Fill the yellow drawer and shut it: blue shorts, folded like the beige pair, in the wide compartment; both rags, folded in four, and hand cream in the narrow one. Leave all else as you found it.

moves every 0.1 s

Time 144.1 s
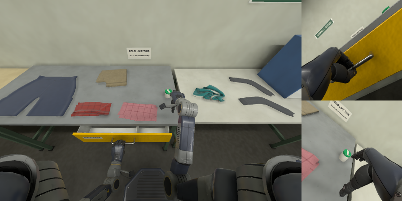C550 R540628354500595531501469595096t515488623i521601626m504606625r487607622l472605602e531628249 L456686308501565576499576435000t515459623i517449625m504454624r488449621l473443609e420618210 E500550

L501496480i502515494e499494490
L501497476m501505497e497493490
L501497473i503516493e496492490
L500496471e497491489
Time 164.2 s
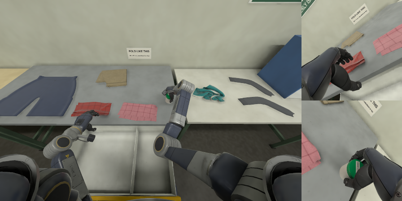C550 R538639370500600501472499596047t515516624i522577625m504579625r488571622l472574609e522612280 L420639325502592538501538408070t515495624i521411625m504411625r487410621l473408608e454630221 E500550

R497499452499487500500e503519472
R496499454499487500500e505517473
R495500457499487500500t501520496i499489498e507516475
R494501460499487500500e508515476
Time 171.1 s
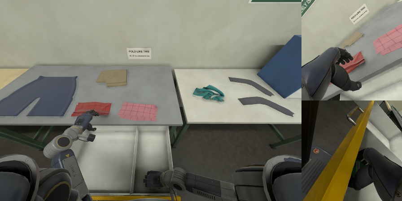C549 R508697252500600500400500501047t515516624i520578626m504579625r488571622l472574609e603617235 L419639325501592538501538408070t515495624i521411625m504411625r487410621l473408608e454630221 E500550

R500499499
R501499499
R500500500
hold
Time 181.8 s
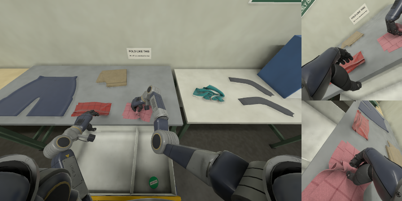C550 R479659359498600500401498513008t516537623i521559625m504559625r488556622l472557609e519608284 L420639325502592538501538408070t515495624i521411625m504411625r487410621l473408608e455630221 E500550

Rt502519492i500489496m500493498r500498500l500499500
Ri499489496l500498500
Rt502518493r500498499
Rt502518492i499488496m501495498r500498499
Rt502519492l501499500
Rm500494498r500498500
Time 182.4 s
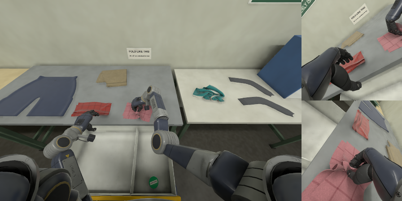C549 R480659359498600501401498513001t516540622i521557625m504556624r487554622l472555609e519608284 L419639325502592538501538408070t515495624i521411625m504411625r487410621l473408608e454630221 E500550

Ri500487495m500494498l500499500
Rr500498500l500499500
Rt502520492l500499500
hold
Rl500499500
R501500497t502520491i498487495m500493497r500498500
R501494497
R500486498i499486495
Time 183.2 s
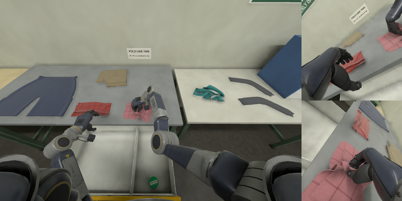C550 R480658359498600500401498513001t516541623i521557625m504555625r487552622l472553609e519608284 L420639325502592538501538408070t515495624i521411625m504411625r487410621l473408608e454630221 E500550

R500478499499500500500t502520491
R500475498
R501475497500501500500t502521491l500499500
R502475496500502501500
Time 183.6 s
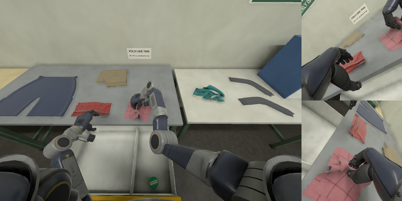C550 R480648358499600500401499514001t516540623i522557625m504555625r487552622l472553609e517607284 L420639325502592538501538408070t515495624i521411625m504411625r487410621l473408608e455630221 E500550

R502475495500502502500
R502475494500502502500r500498499
R503476493500503502500
R504477492501505502500i498486494m501493497
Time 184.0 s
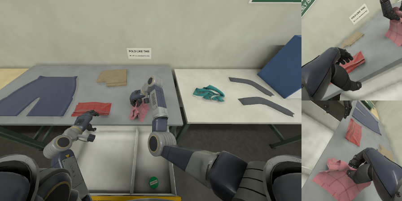C550 R480637356496600500402496518001t516540623i522557625m504555625r487551622l472552609e516607282 L420639325502592538501538408070t515495624i521411625m504411625r487410621l473408608e455630221 E500550

R504479489501507502500e493503488
R505481488500509503500e493504486
R505483487500509503500
R504487488500508502500
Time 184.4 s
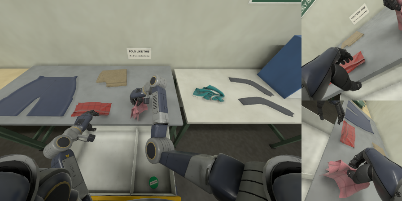C550 R482629352492600502405491529001t516540623i521557625m504555625r487551622l472552609e513609276 L420639325502592538501538408070t515495624i521411625m504411625r487410621l473408608e455630221 E500550

R504491490500506501500
R503494494500503501500
hold
hold
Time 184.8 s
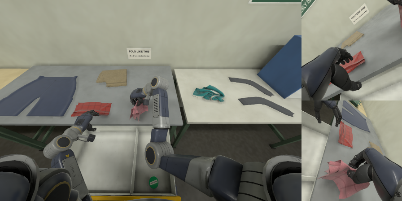C550 R482627349491600503407490535001t515540623i521557625m504555625r487551622l472552609e513611273 L420639325502592538501538408070t515495624i521411625m504411625r487410621l473408608e455630221 E500550

hold
hold
hold
hold
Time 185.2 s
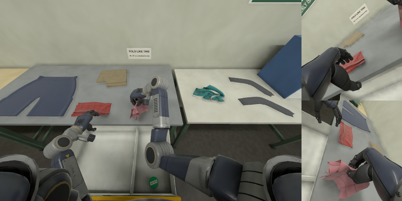C550 R482627349491600503407490535001t515540623i521557625m504555625r487551622l472552609e513610273 L420639325502592538501538408070t515495624i521411625m504411625r487410621l473408608e455630221 E500550

hold
hold
hold
hold
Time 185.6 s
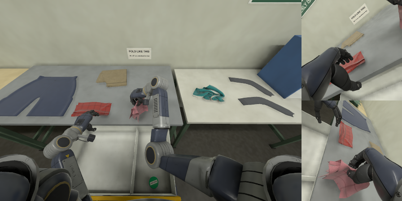C550 R482627349491600503407490535001t515540623i521557625m504555625r487551622l472552609e513610273 L420639325502592538501538408070t515495624i521411625m504411625r487410621l473408608e455630221 E500550

hold
hold
hold
hold
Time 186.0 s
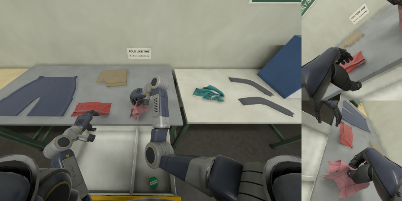C550 R482627349491600503407490535001t515540623i521557625m504555625r487551622l472552609e513610273 L420639325502592538501538408070t515495624i521411625m504411625r487410621l473408608e455630221 E500550

hold
hold
hold
hold
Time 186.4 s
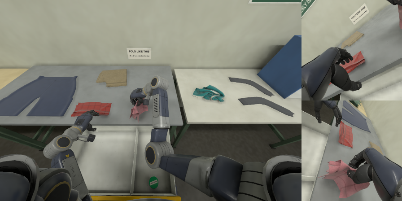C550 R482627349491600503407490535001t515540623i521557625m504555625r487551622l472552609e513610273 L420639325502592538501538408070t515495624i521411625m504411625r487410621l473408608e455630221 E500550

hold
hold
R498499492500499500500 L496498500500499500500
R495499484500497499500 L489498500500498500500
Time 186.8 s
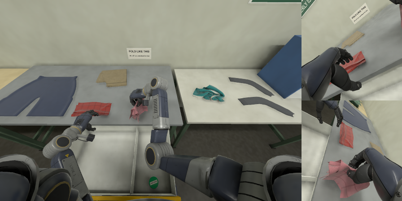C550 R481627347491600502406491534001t515540623i521557625m504555625r487551622l472552609e513611273 L418639325501592538501538408070t515495624i521411625m504411625r487410621l473408608e455630221 E500550

R492499475500496499500 L483497501500496501500
R489499470500495499500 L479496502500495501500
R488500469500494499500 L478496502500495500500
R488500470500493499500e498505483 L479497502500495500500
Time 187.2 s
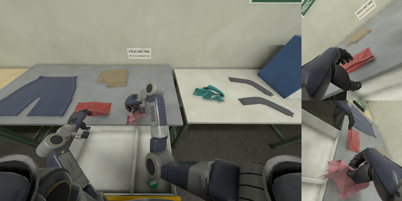C550 R476627335492600502404492526001t516540623i521557625m504555625r487551622l472552609e513615266 L409637326498592538508538408070t515495624i521411625m504411625r487410621l473408608e456632230 E500550

R487500471500493498500 L481497502499495501500
R487500473500494498500 L482497502499495501500
R487500475500494499500 L483498502500495501500
R487500476499494499500 L485499502500495501500
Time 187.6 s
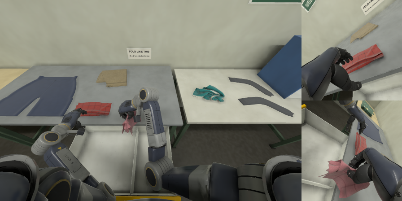C550 R471627325494600502402494518001t516540623i521557625m504555625r487551622l472552609e513617259 L401637328495593537513537408070t515495624i521411625m504411625r487410621l473408608e456633238 E500550

R485504477499495499500 L486499503499495500500
R484509477500495499500 L486499503499495500500
R482515478500495498500 L487499503499494500500
R481519478500496498500 L488498502499494500500
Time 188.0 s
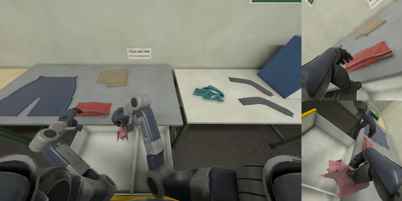C550 R463632315497600501400497509001t516540623i521557625m504555625r487550622l472552609e514619254 L394637329492593535522536409070t515495624i521411625m504411625r487410621l473408608e455633244 E500550

R483524480500496499500e504506486 L489498502499494500500
R485527483500496499500 L490499502499494500500
R489528487500496499500 L493499502499495501500
R492527491500496499500 L496499501499495501500
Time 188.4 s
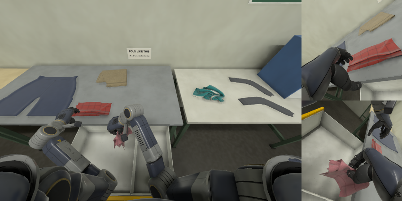C550 R456644308499600500400499503001t516540623i521557625m504555625r487550622l472552609e517621249 L390637330489594533529534411070t515495624i521411625m504411625r487410621l473408608e455633249 E500550

R497527495500497499500
R500527498 L501499499500499500500
R501528499 L501499499
R501529499
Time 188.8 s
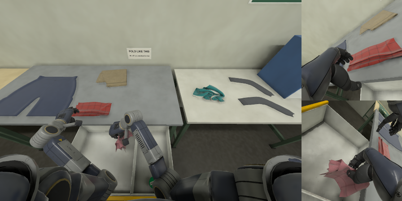C550 R456656308500600500400500501001t516540623i521557625m504555625r487550622l472552609e520624248 L390637331489594532531534411070t515495624i521411625m504411625r487410621l473408608e455633249 E500550

R501528499
R501526499e504502497
R501521499
R501514499
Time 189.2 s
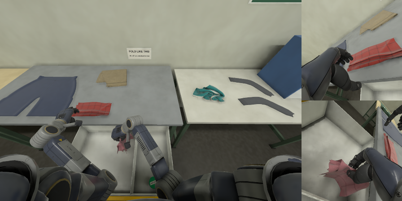C550 R456666308500600500400500501001t516540623i521557625m504555625r487550622l472552609e523625247 L390637331489594532531534411070t515495624i521411625m504411625r487410621l473408608e455633249 E500550

R501507499
hold
R501499499
hold
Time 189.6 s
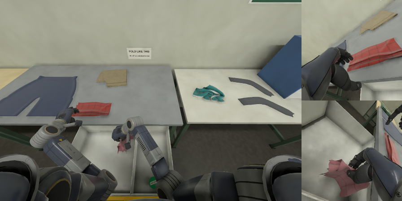C550 R456668308500600500400500501001t516540623i521557625m504555625r487550622l472552609e524626247 L390637331489594532531534411070t515495624i521411625m504411625r487410621l473408608e455633249 E500550

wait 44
R501500499
R504502499
R509504499
R514507500
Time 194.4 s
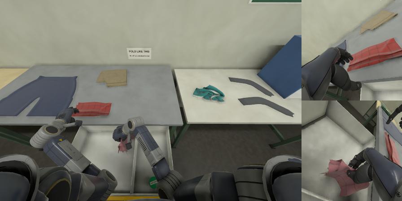C550 R457669308500600500400500501001t516540623i521557625m504555625r487550622l472552609e525626247 L390637331489594532531534411070t515495624i521411625m504411625r487410621l473408608e455633249 E500550

R517509500
R519507499
R520504499
R520503499500499500500
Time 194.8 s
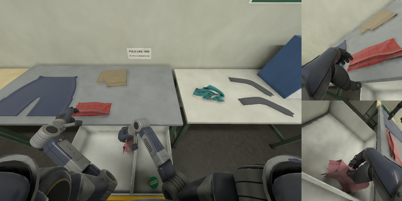C550 R465672308500600500400500501001t516540623i521557625m504555625r487550622l472552609e530629245 L390637331489594532531534411070t515495624i521411625m504411625r487410621l473408608e455633249 E500550

R521502499
R521500499
R522500499
R522500499
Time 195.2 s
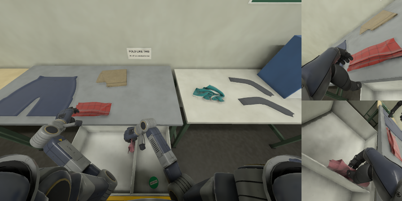C550 R474673308500600500400500501001t516540623i521557625m504555625r487550622l472552609e536631244 L390637331489594532531534411070t515495624i521411625m504411625r487410621l473408608e455633249 E500550

R521500499
R521501499
R521502499
R520504500
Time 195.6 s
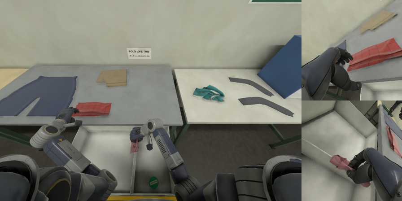C550 R483673307500600500400500501001t516540623i521557625m504555625r487550622l472552609e542632243 L390637331489594532531534411070t515495624i521411625m504411625r487410621l473408608e455633249 E500550

R518507499
R518511499
R518512499
R516514499
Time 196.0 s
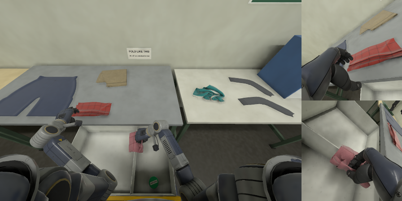C550 R490678307500600500400500501001t516540623i521557625m504555625r487551622l472552609e547633241 L390637331489594532531534411070t515495624i521411625m504411625r487410621l473408608e455633249 E500550

R514515499
R512516499
R510517499
R509518499
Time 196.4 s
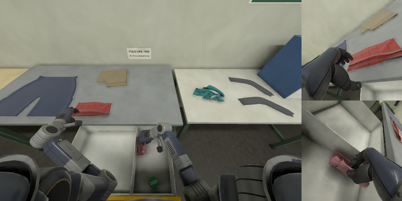C550 R495684307500600500400500501001t516540623i521557625m504555625r487550622l472552609e551633240 L390637331489594532531534411070t515495624i521411625m504411625r487410621l473408608e455633249 E500550

R509518500
R510517499
R512516499
R514515499
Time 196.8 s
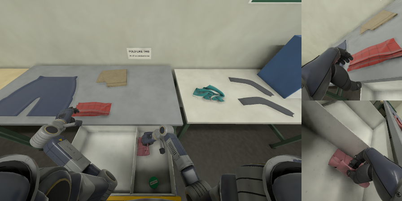C550 R500693307500600500400500501001t516540623i521557625m504555625r487550622l472552609e552633240 L390637331489594532531534411070t515495624i521411625m504411625r487410621l473408608e455633249 E500550

R516513499
R517511499
R518508499
R518505499
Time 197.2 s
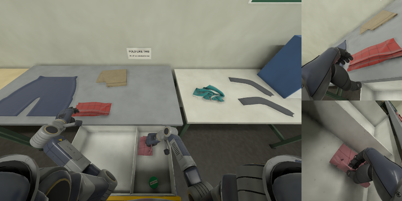C550 R507698307500600500400500501001t516540623i521557625m504555625r487550622l472552609e554633239 L390637331489594532531534411070t515495624i521411625m504411625r487410621l473408608e455633249 E500550

R516503499
R513501500
R510500499
R505500499
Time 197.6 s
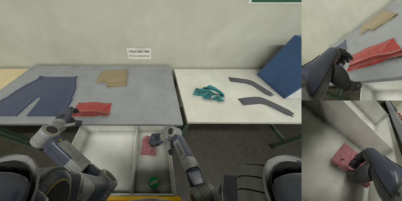C550 R512699307500600500400500501001t516540623i521557625m504555625r487550622l472552609e556633238 L389637331489594532531534411070t515495624i521411625m504411625r487410621l473408608e455633249 E500550

R502500499
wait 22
R501499499i499486495
R502498499t501516494i499489496m500496498r501502500l500502500
R502498499t500499499i500502499m500506500r500511500l499508501
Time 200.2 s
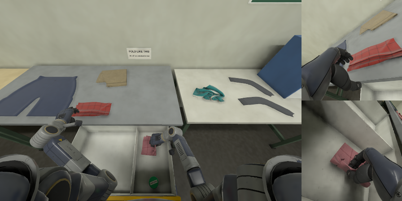C550 R513698307500600500400500501001t516540623i520557625m504555625r487551622l472552609e556633238 L389637331489594532531534411070t515495624i521411625m504411625r487410621l473408608e455633249 E500550

R502498499499501500500t499487501i501510500m500512500r500516501l500516500
Rt499484501i501512500m500513500r500511500l500513500
R501499500t499486502r500509500
Rt500494500i500504500m500503500l501505500
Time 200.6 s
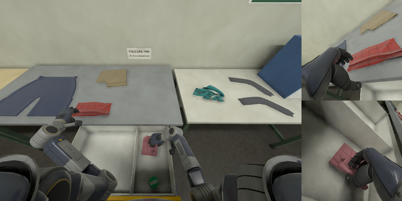C550 R513698307500600499400500501027t515526624i521568625m504568625r487566622l472567609e556633238 L389637331489594532531534411070t515495624i521411625m504411625r487410621l473408608e455633249 E500550

Rt500499500
Ri500499500
hold
hold
R503497499501500499500
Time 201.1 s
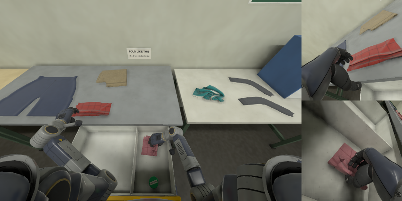C550 R513698307500600499400500501029t515525624i521568625m504569625r487569622l473571609e556633238 L389637331489594532531534411070t515495624i521411625m504411625r487410621l473408608e455633249 E500550

R506493499501500498500
R509489499501499497500
R510486499500499496500
R510484499500500496500
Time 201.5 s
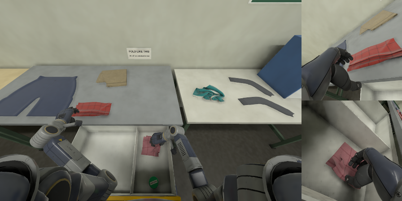C550 R517694307504600500400504501028t515525624i521568625m504568625r487569622l473571609e558633237 L389637331489594532531534411070t515495624i521411625m504411625r487410621l473408608e455633249 E500550

R509483499500500496500i500501500
R506482499500500496500
R503481499t500499500i500502500m500501500r500501500l500502500
R501481499500501499500i500501500
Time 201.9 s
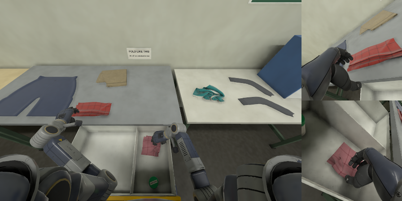C550 R520686307509600501400509501029t515525624i521569625m504569625r487569622l473571609e559633236 L389637331489594532531534411070t515495624i521411625m504411625r487410621l473408608e455633249 E500550

R501481498500502501500t500498500i500502500m500502500r501502500l500502500
R500481496i500501500
R500482495500501501500t500498500i500501500m500502500r500502500l500502500
R499483496500501501500i500501500
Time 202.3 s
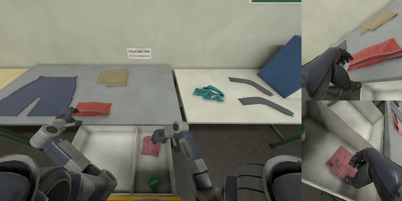C550 R520678306508600501400508503033t515523624i521571625m504571625r488571622l473573610e561633235 L389637331489594532531534411070t515495624i521411625m504411625r487410621l473408608e455633249 E500550

R499484496499501501500
R499487496
R499491497500501501500
R500496498
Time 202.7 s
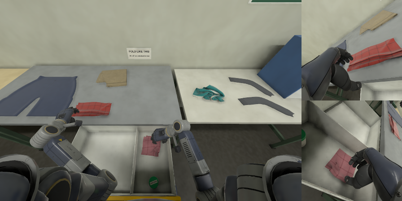C550 R519672305507600500400507504034t515522624i521571625m504572625r487572622l473574609e561633235 L390637331489594532531534411070t515495624i521411625m504411625r487410621l473408608e455633249 E500550

hold
hold
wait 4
R500500500
hold
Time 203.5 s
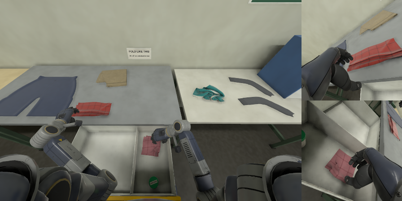C550 R519672305507600500400507505034t515522624i521571625m504572625r487572622l473574609e561633235 L389637331489594532531534411070t515495624i521411625m504411625r487410621l473408608e455633249 E500550

hold
hold
R500496499500501501500 L502499500500502500500
R501492498t500499500i500501500m500501500r500501500l500501500 L503500502499506500500
R502488498501503502500 L505500504498510500500
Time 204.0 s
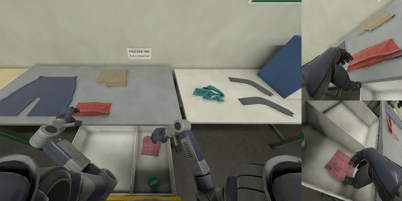C550 R519671305506600500400506506034t515522624i521572625m504572625r487572622l473574609e561633235 L390637331489594532529534410070t515495624i521411625m504411625r487410621l473408608e454633251 E500550

R502486499501504503500 L507500506497512500500
R503485499500505503500 L508500506497513500500
R503484499500505503500t500499500i500501500m500501500l500501500 L508500506497514500500t500501500i500499500m500499500
R504485499501505503500 L508500506497514500500
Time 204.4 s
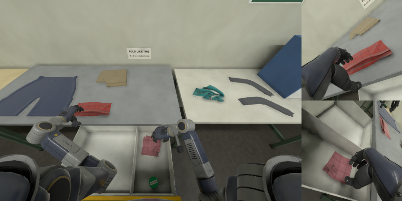C550 R520664304502600500401501513036t514521624i521573625m504573625r487573622l473575610e564633234 L393637334496596529509529405070t515496624i521411625m504411625r487410621l473408608e452632259 E500550

R504485499501504503500r500501500 L508501506498513500500
R505486499500504503500 L509501506498513500500
R505486499500505504500t501499500i500501500m500501500l500501500 L509501507497513499500r500499500
R506486499501505504500 L509501507497513499500
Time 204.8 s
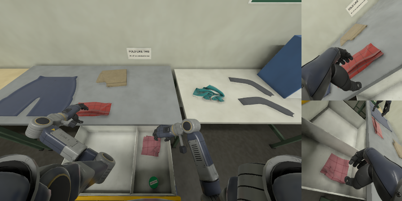C550 R521658304497600501402496519038t515521624i521573625m504574625r487574622l473576610e565632232 L397638337502597525490525404071t515496624i521410625m504410625r487410622l473408608e449630266 E500550

R506486498501504503500t500499500r500501499 L509501507497513500500
R507487498500504503500t500499500 L510501507497514500500
R507488499500505503500t500498500i500501500m500501500r500502500l500501500 L510501507497514500500
R510488500501507503500 L510502508498513501500
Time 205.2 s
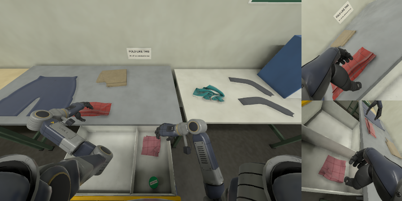C550 R524652304492600503404492526040t515519624i521574625m504574625r487575621l473577610e567632230 L401639340507598520470521407071t515496624i521410625m504410625r487409622l473408608e446627273 E500550

R515487500502510503500t500498500i500502500m500502500l500502500 L511502508498513501500e490497504
R521487502502511503500 L512502507498513501500e488498501
R525487503502510503500r500501500 L512502507498513502500e488498502
R530487505502510503500t500499500 L513503509498513502500e489497503
